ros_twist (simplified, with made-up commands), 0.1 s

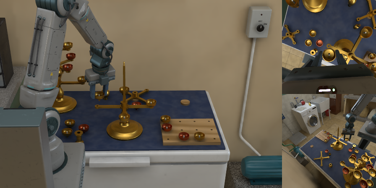R 422 -169 199, 17 10 -98, 48 -88 -1, 43. Base. Camera -1047 -278 1019, 87 -4 -49, -4 -100 1

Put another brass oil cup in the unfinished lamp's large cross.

twist: {linear: {x: 0.044, y: 0.024, z: -0.054}, angular: {x: 0.00, y: 0.00, z: 0.00}}
gripper: {position: 0.033}
cmd_vel: {linear: {x: 0.000, y: 0.000}, angular: {z: 0.00}}
